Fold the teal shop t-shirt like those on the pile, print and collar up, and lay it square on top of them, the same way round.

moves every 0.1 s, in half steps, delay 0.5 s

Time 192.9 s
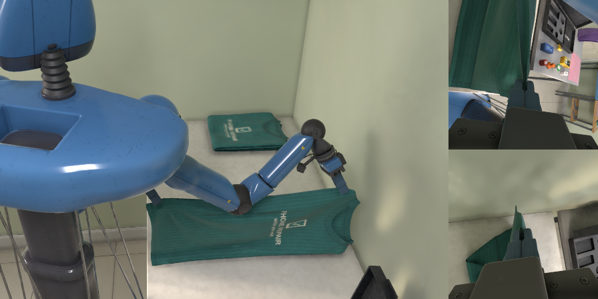C535 R610746546552581474514462409005e522747533 L461749529560565453511436424005e378771533

hold
hold
hold
hold
hold
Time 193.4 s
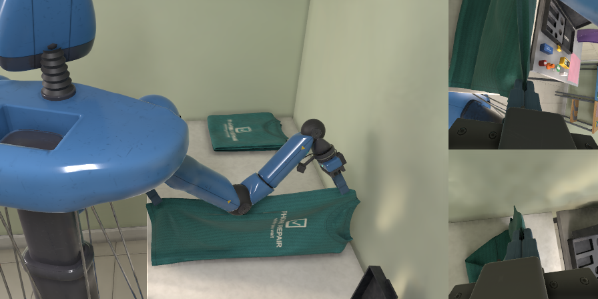C535 R610746546552581474514462409005e522747533 L461749529560565453511436424005e378771533

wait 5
R502500502
R502504502 L498500502
R499508504 L498504502
R499512504 L500506502502500500500
R501514506500500500500 L499508504
R500516510 L497510505502500500500
R497516514502502500500 L496512509504500501500
R496516518 L496512511506500501500
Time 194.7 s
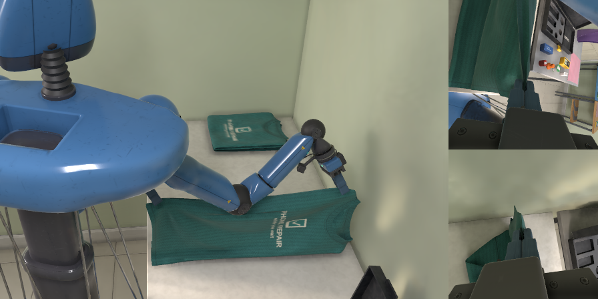C535 R610746546552581474513462409005e522747533 L461750529560565453511436424005e378771533

R498516522 L497512516506500501500
R497516526502500502500 L496512520506500501500
R496516528 L495512524508500502500
R496516530502500502500 L496514528507500504500
R496516530502500502500 L496516528507502504500
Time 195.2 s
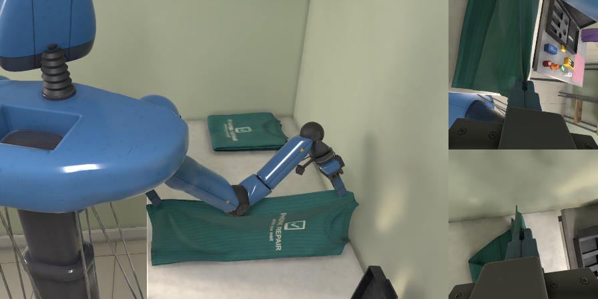C535 R610751549551582474513463408005e521748534 L461752531559567456511438422005e377771533

R496516530 L495516525507502504500
R496518528504500501500 L495516525509500504500
R496518528 L495516525509500504500
R496518528504500501500 L495518525509502504500
R497518526 L496518528507502504500
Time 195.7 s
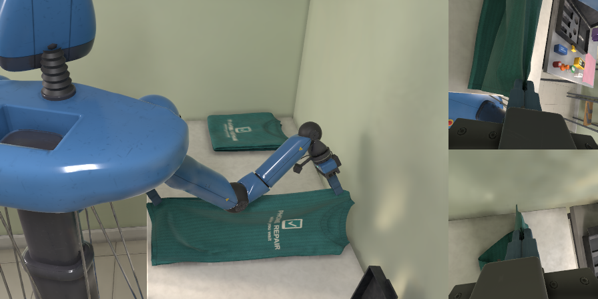C535 R608756557549583475513464408005e520747537 L460757538557571460512444418005e376771534

R497520526502500500500 L496518528507502504500
R494520527502500500500 L495520525509500504500
R494520527502500500500 L495520525509500504500
R497520526502500500500 L495520525509502504500
R497520524502500500500 L497520526507502504500
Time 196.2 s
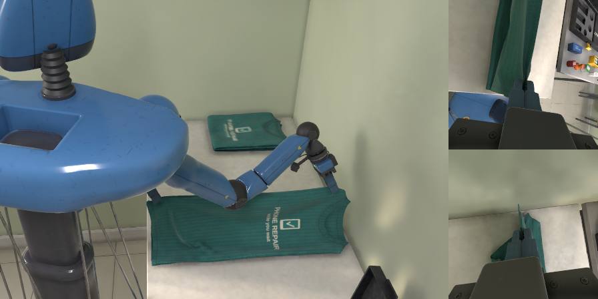C535 R608761564548585477513467407005e519747539 L459761544555576465512451414005e377771535

R495522525502500500500 L497522524507500504500
R497522526 L495522524509500504500
R497522526502500500500 L495522525507500504500
R495522525 L495522525507500504500
R495522525502500498500 L495522525507502506500
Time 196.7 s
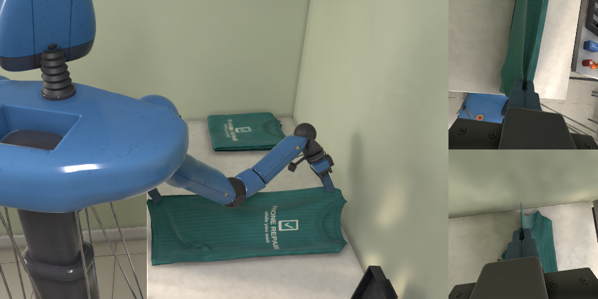C535 R606767572548585478513469406005e518746542 L458768552551581470512459410005e376771536

R497520524504500499500 L495522525505502505500
R497522524 L497520524505502503500
R497522526504500501500 L497522524505500503500
R497522526 L495522525505500505500
R497520524504498501500 L495522525
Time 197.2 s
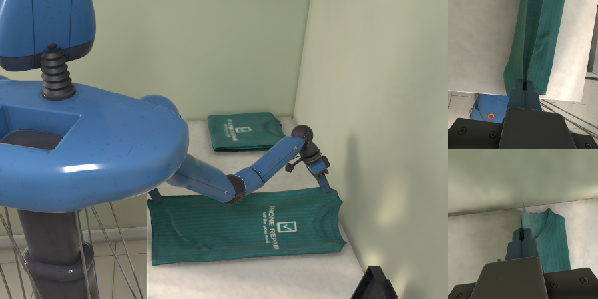C535 R605773579547586480513470405005e517746544 L457773559548584475513465407005e376771536

R495520524 L497522526503502505500
R495522524504500501500 L495522525505502505500
R497524526 L495522524505500505500
R497524524504500499500 L495522524503500505500
R497522524 L497522524503502507500
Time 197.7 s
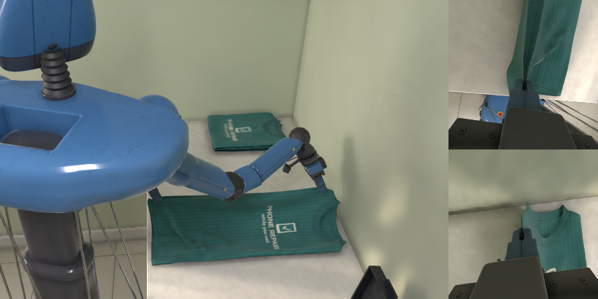C535 R604780586547586482513473405005e516745547 L456780566545587478514469406005e376771537

R495522524 L497524524503502507500
R497522524502500498500 L496526522503502507500
R498526522504500499500 L496524522503502505500
R496526522 L495524524503500507500
R496524522502498498500 L495524524503500507500
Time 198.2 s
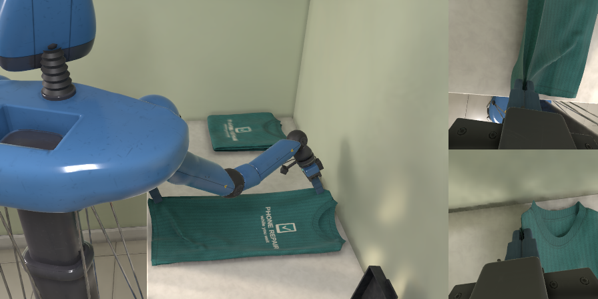C535 R603786593547587485513476404005e516743549 L455786572540589480514472405005e376770539

R498522522504498499500 L496524522501502506500
R498524522504500499500 L496524522501502506500
R496524522504500499500 L498524520503502507500
R496522520 L498522518503502507500
R498518518502500498500 L496520518
